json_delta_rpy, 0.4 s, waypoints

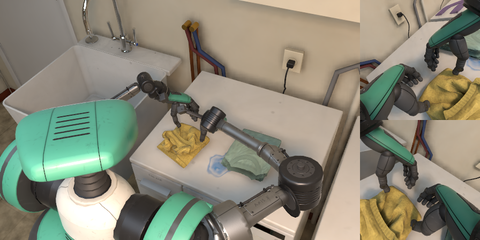R 539 4 892, -5 25 -97, 98 19 0, 46, tips 15 17 124, 21 77 125, 4 77 125, -12 77 122, -28 79 109. L 561 89 894, -15 -22 -96, -84 55 0, 49, tips 15 -15 124, 21 -79 125, 4 -79 125, -13 -80 122, -28 -81 110. Base. Camera -197 -417 1831, 57 40 -71, 50 -86 -9

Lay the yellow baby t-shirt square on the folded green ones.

{"right": {"position": {"x": 0.2, "y": 1.3, "z": -13.2}, "grip": 0.48, "thumb": {"thumb_x": 0.1, "thumb_y": -0.2, "thumb_z": 0.0}, "index": {"index_x": 0.0, "index_y": 0.3, "index_z": 0.0}, "middle": {"middle_x": 0.0, "middle_y": 0.1, "middle_z": 0.0}, "ring": {"ring_x": 0.0, "ring_y": -0.5, "ring_z": 0.0}, "little": {"little_x": 0.0, "little_y": 0.4, "little_z": 0.0}}, "left": {"position": {"x": -0.2, "y": -0.5, "z": -12.1}, "rotation": {"roll": 0.0, "pitch": 0.0, "yaw": 0.2}, "grip": 0.52, "thumb": {"thumb_x": 0.1, "thumb_y": 0.2, "thumb_z": 0.0}, "index": {"index_x": -0.1, "index_y": 0.6, "index_z": 0.0}, "middle": {"middle_x": 0.0, "middle_y": 0.1, "middle_z": 0.0}, "ring": {"ring_x": 0.0, "ring_y": -0.2, "ring_z": 0.0}, "little": {"little_x": 0.1, "little_y": -0.2, "little_z": 0.0}}}
